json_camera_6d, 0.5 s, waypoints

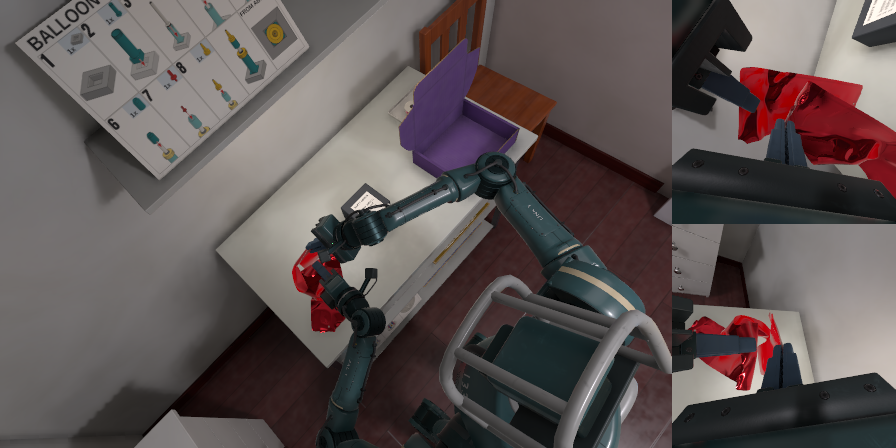R -58 57 1041, -62 23 75, -64 -70 -31, 2. L -44 111 1068, -56 -52 65, 37 55 75, 2. Base. Camera 1247, -20 -42 -88
{"right": {"position": [-0.058, 0.057, 1.041], "rotation": [-0.454, 0.671, -0.586, -0.639, -0.704, -0.312], "gripper": 0.002}, "left": {"position": [-0.044, 0.111, 1.068], "rotation": [0.742, -0.661, 0.114, 0.370, 0.546, 0.752], "gripper": 0.002}, "base": [0.000, 0.000, 0.000]}

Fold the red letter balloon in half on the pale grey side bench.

{"right": {"position": [-0.068, 0.038, 0.999], "rotation": [-0.509, 0.608, -0.609, -0.690, -0.712, -0.133], "gripper": 0.000}, "left": {"position": [-0.051, 0.088, 1.010], "rotation": [0.739, -0.664, 0.111, 0.422, 0.586, 0.692], "gripper": 0.000}, "base": [0.000, 0.000, 0.000]}
